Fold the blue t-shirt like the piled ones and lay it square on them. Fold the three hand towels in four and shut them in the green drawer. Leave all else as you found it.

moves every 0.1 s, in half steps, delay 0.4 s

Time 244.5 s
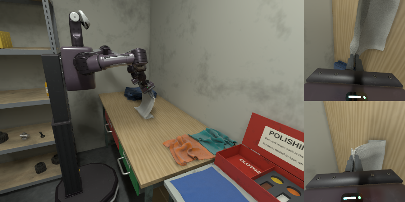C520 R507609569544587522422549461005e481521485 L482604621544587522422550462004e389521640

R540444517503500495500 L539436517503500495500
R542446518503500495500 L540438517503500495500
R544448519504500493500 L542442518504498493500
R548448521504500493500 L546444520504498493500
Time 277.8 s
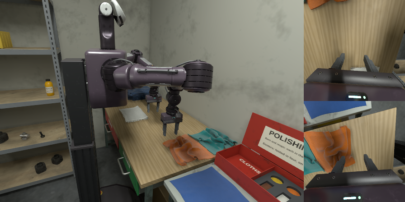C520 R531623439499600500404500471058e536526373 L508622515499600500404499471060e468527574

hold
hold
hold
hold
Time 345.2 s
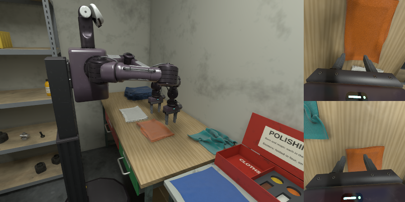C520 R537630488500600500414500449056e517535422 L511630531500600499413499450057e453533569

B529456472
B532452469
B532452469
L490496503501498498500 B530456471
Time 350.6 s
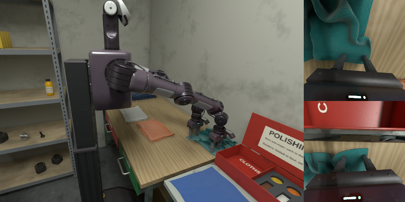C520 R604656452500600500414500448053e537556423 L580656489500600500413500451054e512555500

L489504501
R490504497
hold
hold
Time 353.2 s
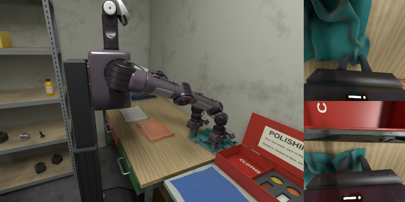C520 R604656451500600500415500448035e537557424 L579656489500600500413500450034e511555498

hold
R490504497499500502496 L492506500500500500494
hold
R490506497500500500500 L492504500
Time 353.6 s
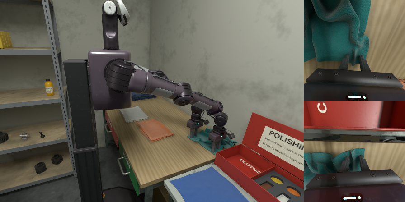C520 R604656451501600500415501448029e537556424 L579656489500600500413500451031e511555499

hold
R490506497500500500495 L492504500500500500496
hold
hold
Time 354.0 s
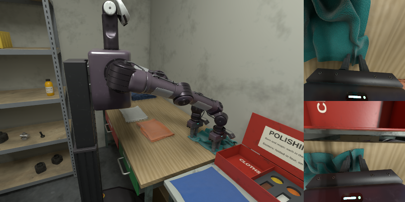C520 R604656451500600500415500448026e537557424 L579656489500600500413500450025e511555499

R490508497 L491506502
R490508497500500500494 L491506502500500500495
hold
R488506497
hold
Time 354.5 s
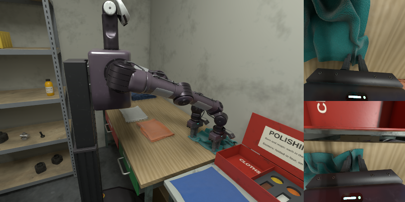C520 R604656451500600500415500448022e537557424 L579656489500600500413500450021e511555499

R490508497499500502495 L492504500500502500495
hold
R488506497
hold
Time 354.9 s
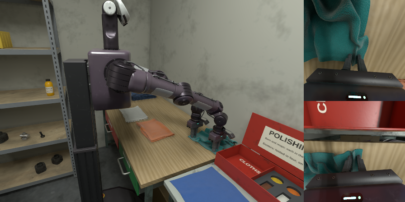C520 R604656451501600500415501448016e537556423 L579656489500600500413500450017e511555499

R490506497500500500496 L492506500500500500496
hold
R489506495
L492504500
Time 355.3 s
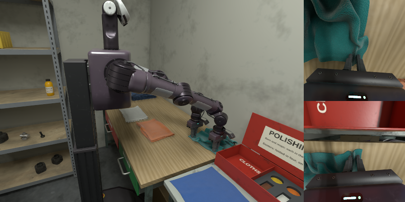C520 R604656451500600500414500448012e537557424 L579656489500600500413500451013e511555499

R488506497499500502497 L492504500500500500497
L492504500500498500497
hold
L490506499
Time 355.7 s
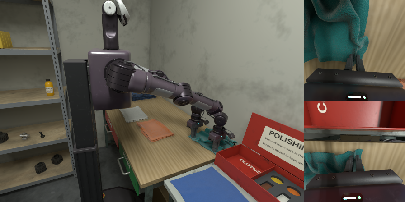C520 R604656451501600500415501448008e537557424 L579656489500600500413500451009e511555499

hold
R489506495500500500490 L490504499500500500490
hold
hold
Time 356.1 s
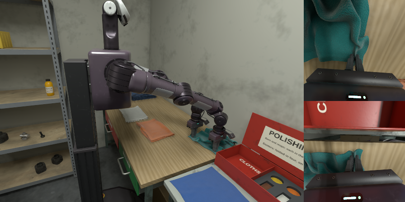C520 R604656451500600500415500448005e537557424 L579656489500600500413500450006e512555499

L490506499
hold
hold
hold
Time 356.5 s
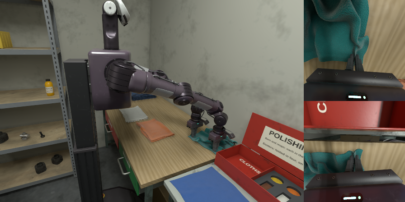C520 R604656451501600500415501448004e537556424 L579656489501600500413501450004e512555500

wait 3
L490504499
hold
hold
R489504495
R487502494 L489502501
R486500492 L487498501
R486496490 L485496500
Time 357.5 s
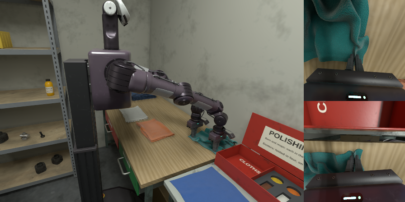C520 R604656451501600500415501448004e537556423 L579656489501600500413501450004e512555500

R484490489 L483490501
R484482489500502500500 L483482501
R482474489 L483474501
R482470489 L483470501
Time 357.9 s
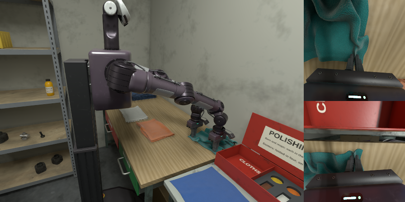C520 R603656451500600500415500448004e538555422 L579656489500600500413501451004e512554502

R481466486499502502500 L483466501498498501500
R481462488 L480464503
R481458488 L480460503
R479456488500502500500 L481458501
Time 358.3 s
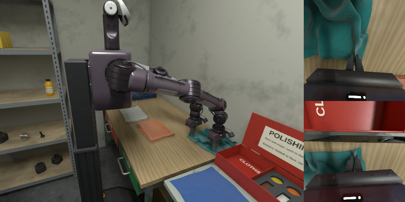C520 R601652449500600500414500448004e542550414 L577652489501600500413501451004e512551510

R477452487500504500500 L479452500500502500500
R475446487500506500500 L477446500500504500500
R473440486500506500500 L477440502500506500500e500460523
R473436484500506500500 L477436502499506502500e499450516
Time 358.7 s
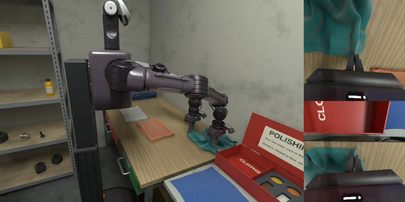C520 R598644447500600500414499449004e546543404 L573644489500600499413500450004e512545518

R473432484500506500500 L477432500499506502500e498440514
R471428485500506500500e496456472 L475430499500506500500e494442515
R469428485499506502500e493448473 L475428499500506500500e493446510
R469428485499506502500e492444479 L475428499500506500500e490442505
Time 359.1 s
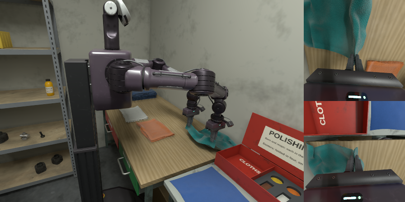C520 R593632444500600500412500452004e547535393 L569632489500600500412500453004e511538526

R473430486500506500500e488440482 L478430498500506500500e489442501
R473432486500506500500e486446483 L478432496500506500500e488442497
R472430488499506502500e483446487 L481432494e487444494
R474430488499506502500e482448491 L482430497500504500500e484442491
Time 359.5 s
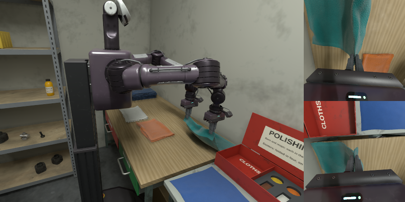C520 R588617440500600500410500456004e546525384 L565617488500600499410500457004e509525531

R476426491500506500500e479446492 L482426497499506502500e483448493
R476426491e477448491 L482426497499506502500e482448491
R476428491500504500500e474446497 L483428495500504500500e479446488
R476430491500506500500e474452497 L481430494500504500500e479452488
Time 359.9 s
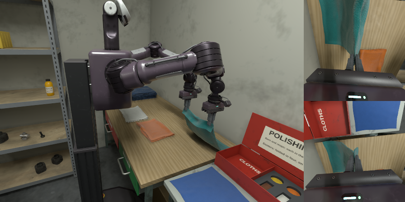C520 R582602437500600500408500460004e543512378 L561602487500600500408500460004e505511532

R474434490500506500500e476460495 L481434494500506500500e477452485
R474440490e474460497 L481440493500506500500e477456485
R472448488499504502500e476466495 L479450492500506500500e481468488
R472456490500506500500e476470495 L477458493e480470490
